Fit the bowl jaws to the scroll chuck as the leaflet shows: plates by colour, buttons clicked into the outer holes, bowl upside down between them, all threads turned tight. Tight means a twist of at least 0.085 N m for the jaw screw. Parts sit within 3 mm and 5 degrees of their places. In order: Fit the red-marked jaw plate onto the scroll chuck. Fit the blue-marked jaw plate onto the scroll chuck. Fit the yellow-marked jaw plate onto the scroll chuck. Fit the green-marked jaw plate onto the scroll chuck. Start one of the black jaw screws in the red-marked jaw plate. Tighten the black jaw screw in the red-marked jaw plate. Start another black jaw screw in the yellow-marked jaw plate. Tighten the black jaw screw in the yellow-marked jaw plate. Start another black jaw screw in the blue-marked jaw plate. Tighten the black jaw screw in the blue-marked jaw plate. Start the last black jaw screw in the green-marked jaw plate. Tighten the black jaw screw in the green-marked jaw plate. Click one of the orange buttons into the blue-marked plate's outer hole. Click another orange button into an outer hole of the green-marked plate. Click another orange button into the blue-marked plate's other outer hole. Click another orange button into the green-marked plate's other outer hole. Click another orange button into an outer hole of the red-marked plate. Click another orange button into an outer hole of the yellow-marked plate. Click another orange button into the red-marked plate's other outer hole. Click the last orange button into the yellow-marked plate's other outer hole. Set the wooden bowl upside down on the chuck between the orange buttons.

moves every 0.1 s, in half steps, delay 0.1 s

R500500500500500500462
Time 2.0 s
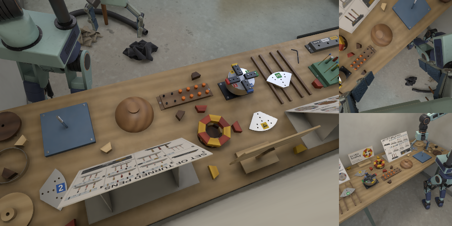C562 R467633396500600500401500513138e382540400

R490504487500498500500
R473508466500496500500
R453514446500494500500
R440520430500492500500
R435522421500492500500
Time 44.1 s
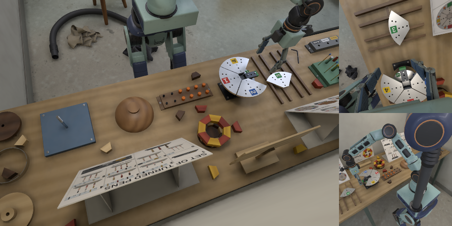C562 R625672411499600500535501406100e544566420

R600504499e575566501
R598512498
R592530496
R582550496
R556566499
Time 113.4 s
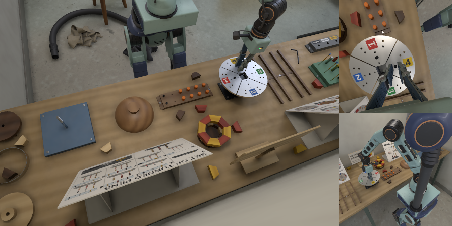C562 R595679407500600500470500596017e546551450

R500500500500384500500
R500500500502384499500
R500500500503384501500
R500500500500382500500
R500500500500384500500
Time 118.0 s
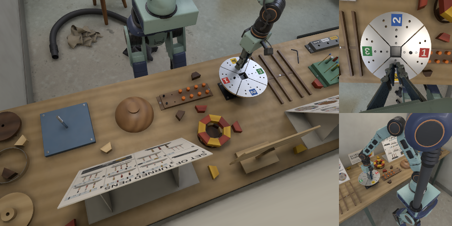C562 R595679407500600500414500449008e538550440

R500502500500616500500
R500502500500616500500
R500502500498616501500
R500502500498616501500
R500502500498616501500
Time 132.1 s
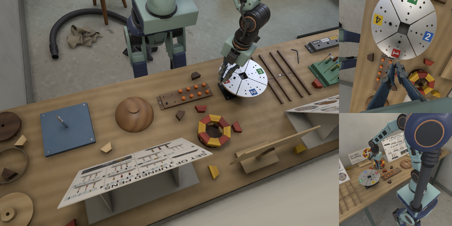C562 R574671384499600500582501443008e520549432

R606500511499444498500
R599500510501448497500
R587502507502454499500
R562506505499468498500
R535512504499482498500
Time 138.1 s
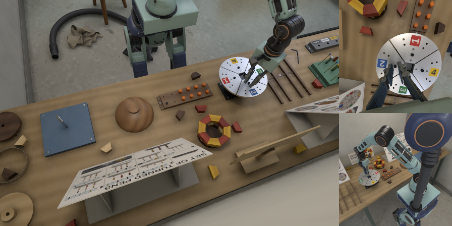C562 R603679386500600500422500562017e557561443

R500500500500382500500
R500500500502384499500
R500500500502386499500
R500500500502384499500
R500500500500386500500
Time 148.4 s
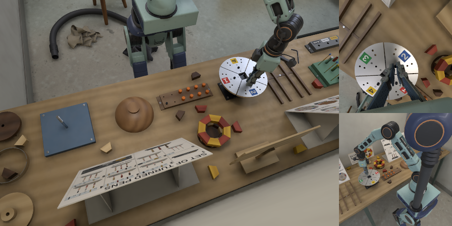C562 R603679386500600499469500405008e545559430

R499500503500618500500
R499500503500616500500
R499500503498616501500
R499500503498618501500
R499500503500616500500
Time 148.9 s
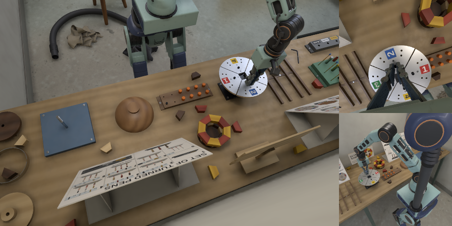C562 R603679386500600499401500485008e551559437

R499500503500614500500
R501500502500616500500e528510529
R501500502500618500500
R501500502500616500500
R501500502499616503500
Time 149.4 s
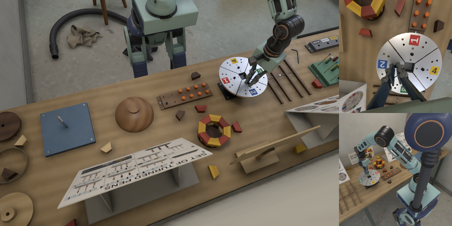C562 R603679386500600500441500580008e558561444

R501500502499618503500
R501500502498608501500
R501500502499568498500
R501500502500526500510
R501500502500504500509
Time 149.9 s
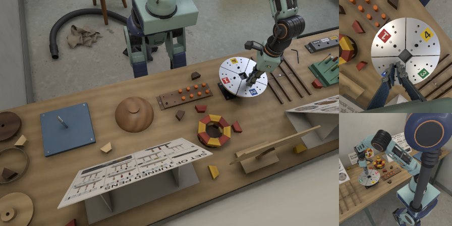C562 R603679386500600500521500598008e563564450

hold
hold
hold
hold
R500500500500452500500
R500500500500402500500
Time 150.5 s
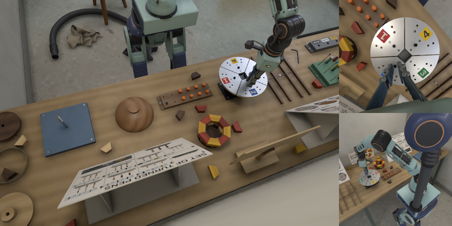C562 R603679386500600500517500599017e563564450

R497500499500384500500
R499500498500384500500
R500500500503384501500
R500500500503384501500
R500500500502384499500
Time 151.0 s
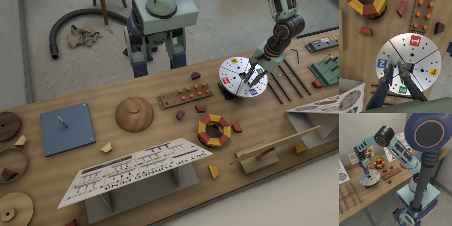C562 R603679386499600500422500562017e557561443

R500500500502382499500
R500500500500384500500
R502500499500384500500
R500500500502382499500
R499500498502384499500
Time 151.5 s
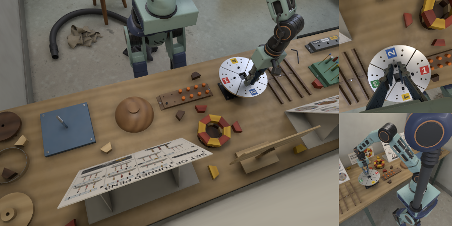C562 R603679386500600500409499459017e551560437

R500500500502386499500e483498481
R501500502500382500500
R500500500500382500500
R499500498500384500500
R499500498503386501500
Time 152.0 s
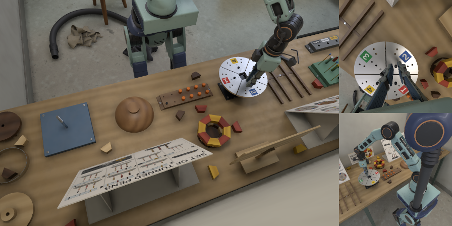C562 R603679386500600500494500400017e546559430

R501500502503384501500
R500500500500386500500
R498502501500384500500
R500502500502384499500
R500500500502382499500
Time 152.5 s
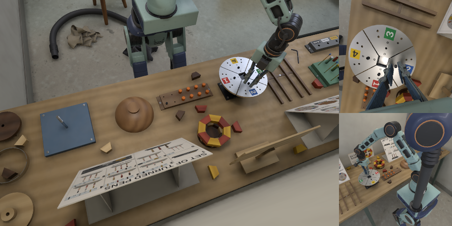C562 R603679386499600500579500439017e540561423

R500500500500382500500
R500500500500392500500
R502500499502434499500
R500500500502476499483
R498502501500496500500
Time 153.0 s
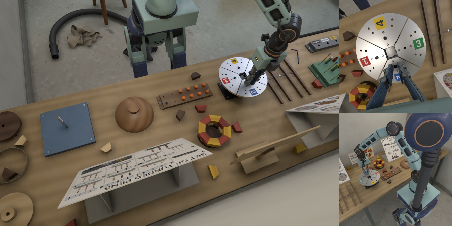C562 R603679386500600500595500530017e534563417

hold
R500500500
hold
hold
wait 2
R500500500500548500500
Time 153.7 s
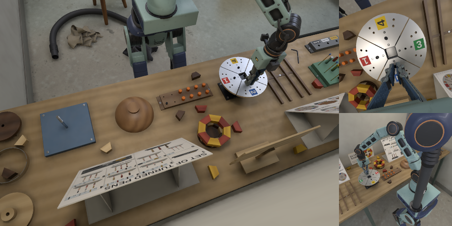C562 R603679386500600500595500531008e534563417

R500502500500598500500
R500502500498616501500
R500502500498618501500
R500502500498618501500
R498502501500614500500
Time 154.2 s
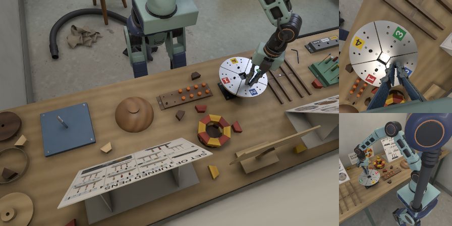C562 R603679386500600500589500454008e538561422

R498502501500616500500
R498502501500618500500
R498502501499616503500
R498502501499618503500
R498502501501618502500
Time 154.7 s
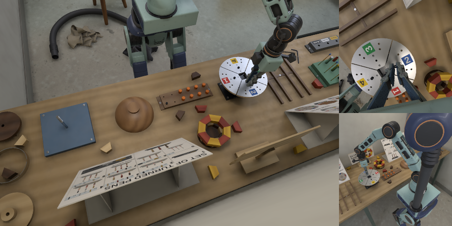C562 R603679386501600500501500400007e544560429

R498502501500614500500
R498502501500616500500
R499502503499616503500
R499502503499614503500e529504531
R499502503500614500500
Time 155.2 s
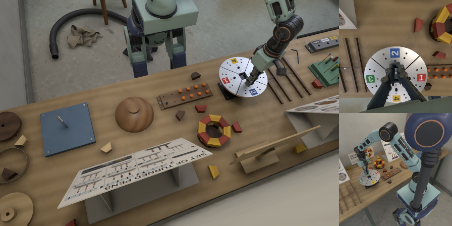C562 R603679386500600500411500454008e550560435

R499502503500616500500
R499502503499616503500
R499502503499616503500
R499502503500616500500
R499502503500618500500
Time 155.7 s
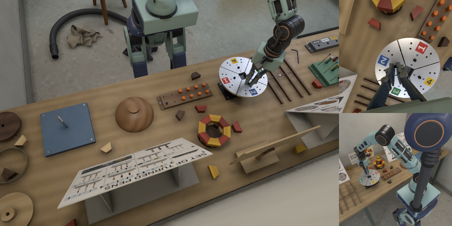C562 R603679386500600500418500557008e557561442

R499502503498618501500
R501502502498616501500
R500502500498608501500
R500502500501566502500
R500502500501522502510
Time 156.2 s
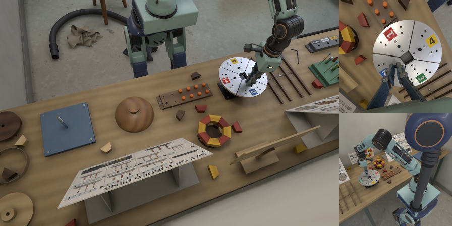C562 R602679386500600500502500600008e563563449

R500502500500504500509
hold
hold
hold
hold
R500502500500450500500
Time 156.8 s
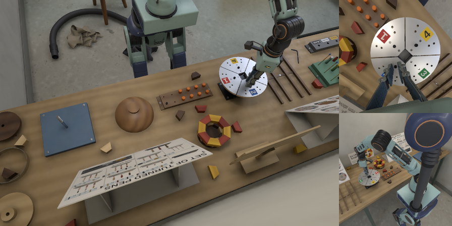C562 R602679386500600500521500598017e564564449

R500502500500402500500
R498502501500386500500
R500502500500384500500e479492479
R500502500503382501500
R500502500503382501500
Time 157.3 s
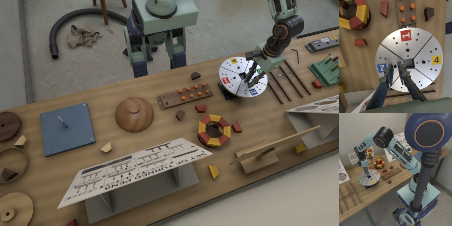C562 R603679386500600500446500584017e559562445

R500502500502382499500
R501502502500384500500
R501502502500384500500
R501500502502382499500
R498500501503384501500
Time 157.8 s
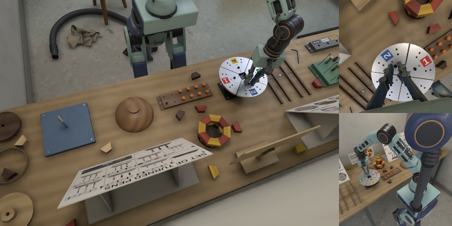C562 R603679386500600499400500491017e553560438

R499500498501382502500
R502500499500382500500
R500500500502382499500
R500500500502384499500
R502500499500386500500
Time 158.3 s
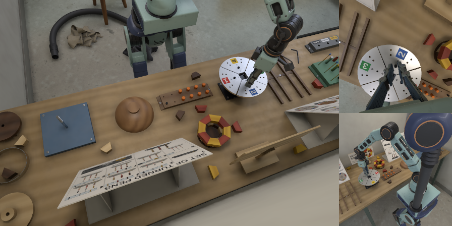C562 R603679386500600500463500407017e546560431

R500500500500384500500
R500500500503382501500
R500500500503384501500
R500500500500386500500e482504480
R498500501500384500500
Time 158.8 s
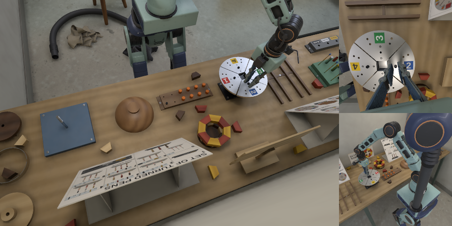C562 R603679386499600500565501424017e540561424

R500500500502384499500
R502500499502382499500
R502500499502392499500
R500500500500432500500
R500500500500476500483
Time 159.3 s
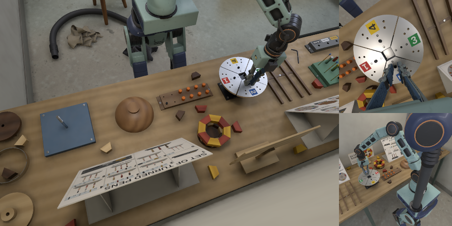C562 R603679386500600500598500521017e535563417

hold
hold
hold
hold
hold
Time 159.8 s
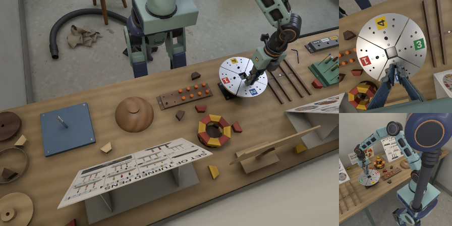C562 R603679386499600500595500531008e534564416

hold
hold
R500502500499548498500
R500502500499596498500
R500502500498616501500
R500502500499616503500
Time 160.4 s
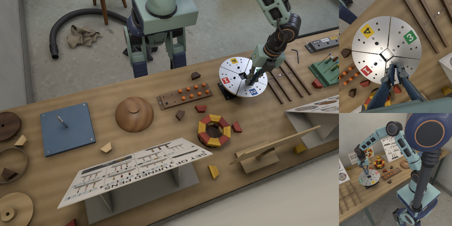C562 R603679386501600500599500485008e536562419

R500502500500616500500
R500502500500618500500
R500502500498616501500
R498502501499614503500
R498502501501618502500
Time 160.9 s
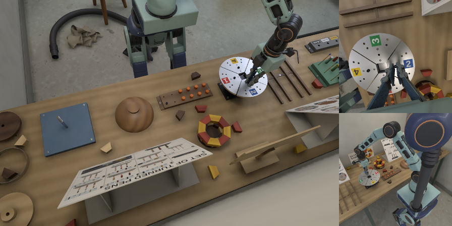C562 R603679386500600500544500410008e542560426

R498502501500618500500
R499502503498614501500
R499502503498616501500
R499502503501616502500e528500529
R499502503500618500500
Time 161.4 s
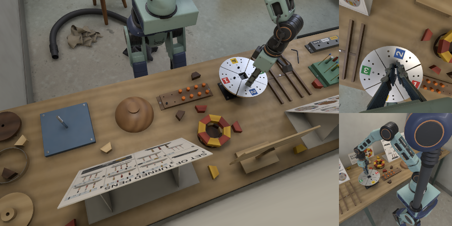C562 R603679386500600499432500426008e548559433

R499502503500616500500
R499502503500614500500
R499502503501614502500
R499502503501616502500
R499502503500616500500
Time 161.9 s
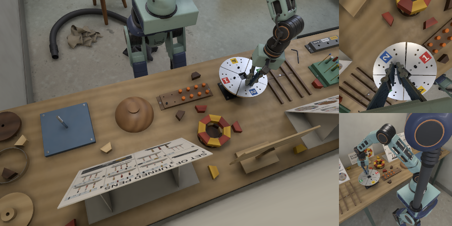C562 R603679385500600500403500526008e554560439

R501504502498612501500
R501504502499600503500
R501504502501588502500
R501504502500580500500
R501504502498580501500
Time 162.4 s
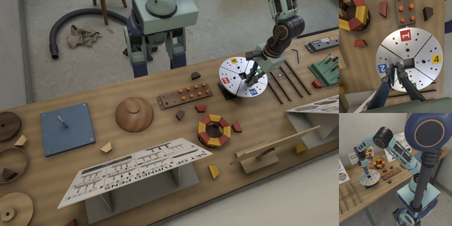C562 R602679386500600500464500593008e560562445

R501504502498580501500
R501504502500574500500
R501504502500546500500
hold
hold
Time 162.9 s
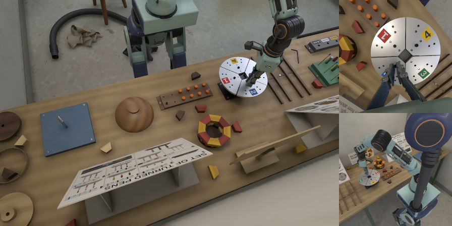C562 R603679386500600500521500598008e564564449

hold
R501500502
R501498502500500500512
hold
hold
hold
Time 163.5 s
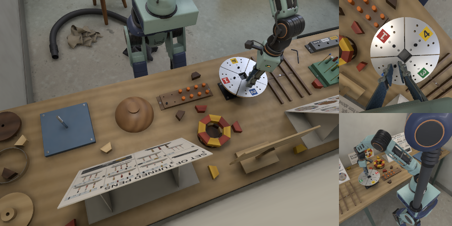C562 R603679386500600499521501598020e564564450

hold
hold
R488484497500492500500
R471470493500480500500
R437474487502458499500
R409492482503436501500
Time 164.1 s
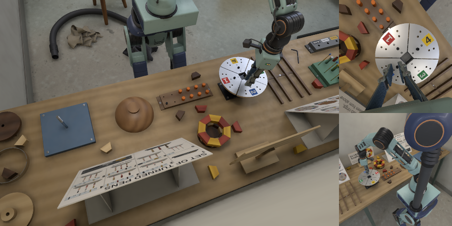C562 R600676385500600499514501599020e561561450

R393500478501426502500
R396500479500426500500
R396498479500426500500
R392498479501426502500
R392500479501426502500
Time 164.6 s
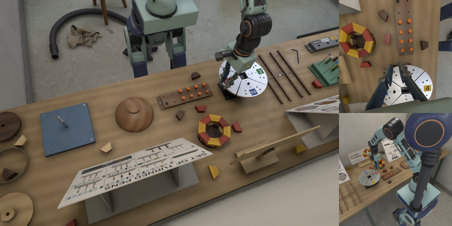C562 R570675379500600499446501584020e544552444

R394500480503426501500
R393500478503424501500
R395500477500426500500e454492486
R394500480500426500500
R397502481500426500500
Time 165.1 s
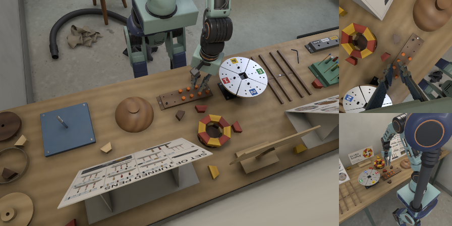C562 R541675373500600500405500530020e529548438

R399516480501428502500
R405536479501432502500
R425560485500446500500
R447578489500462500500
R471580493499478503500
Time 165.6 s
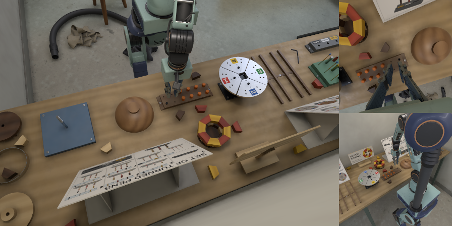C562 R517684368501600500404501472020e518550429

R488568499
R498550501498498501500
R500536500
R499520498
R500508500
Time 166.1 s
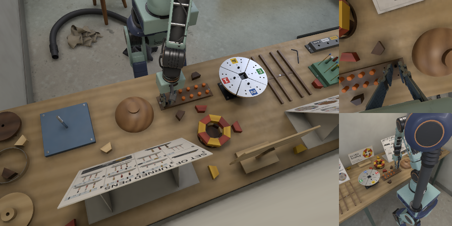C562 R515699367500600500406500465020e518557418

hold
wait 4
R500498500500500500480
hold
R500500500
hold
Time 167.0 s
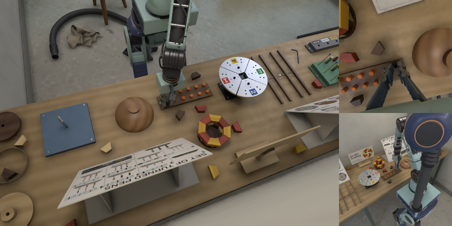C562 R515699367500600500406499465010e518557417

hold
hold
hold
hold
R500476500
R503446501
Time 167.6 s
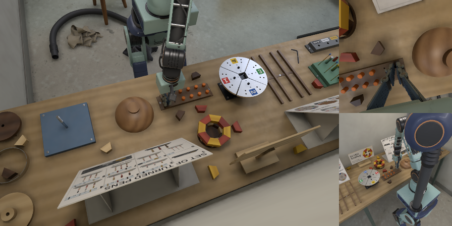C562 R515699367500600500406499465008e518557417

R508420503500494500500
R519408507502484499500
R537408514502468499500
R557422520503450501500
R576446527501434502500
